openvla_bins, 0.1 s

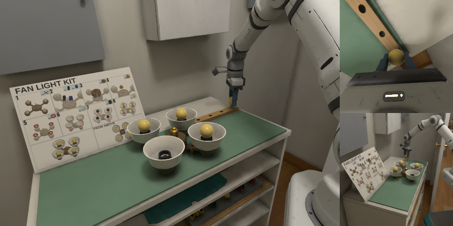R 301 -57 927, 7 90 43, 3 -44 90, 43. Base. Camera 429, -7 -90 -43

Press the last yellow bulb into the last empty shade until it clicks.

128 128 128 128 128 128 76 128 128 128
